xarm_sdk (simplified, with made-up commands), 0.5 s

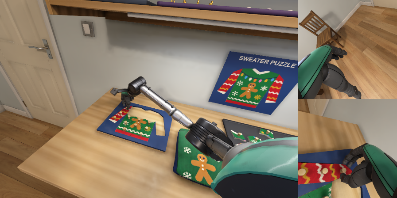R 674 -294 48, 3 -1 -100, 100 -8 3, 22, tips 15 28 124, 24 65 126, 6 65 126, -10 41 65, -21 39 59. L 300 520 166, 1 -1 -100, -91 -41 0, 96, tips 15 12 123, 21 -106 124, 4 -106 125, -13 -107 122, -28 -104 102. Base. Head -34 27. Camera 142 -51 494, 66 -50 -56, -55 -83 8
right.set_servo_cartesian([674.0, -294.5, 48.4, 178.4, 0.6, 85.4])
right.set_gripper_position(197)
right.move_thumb(15.2, 28.0, 124.3)
right.move_index(24.0, 65.3, 125.7)
right.move_middle(6.4, 65.2, 125.5)
right.move_ring(-9.6, 40.7, 65.5)
right.move_little(-21.0, 39.2, 59.1)
left.set_servo_cartesian([300.1, 520.2, 166.3, -179.9, -0.7, -65.5])
left.set_gripper_position(850)
left.move_thumb(15.1, 12.0, 123.1)
left.move_index(21.1, -105.7, 124.2)
left.move_middle(4.0, -106.2, 125.3)
left.move_ring(-12.5, -106.9, 121.5)
left.move_little(-28.1, -104.4, 102.2)
base.move(0.0, 0.0, 0.0)
head.move(-34.1, 26.9)

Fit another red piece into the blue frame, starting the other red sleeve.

right.set_servo_cartesian([594.9, -352.0, 105.9, 178.5, 0.5, 76.5])
right.set_gripper_position(199)
right.move_thumb(15.4, 28.1, 124.3)
right.move_index(24.0, 65.2, 125.7)
right.move_middle(6.4, 65.3, 125.5)
right.move_ring(-9.6, 40.8, 65.7)
right.move_little(-20.7, 39.2, 59.1)
left.set_servo_cartesian([299.9, 520.2, 166.4, -179.9, -0.7, -65.5])
base.move(0.0, -0.1, 0.0)
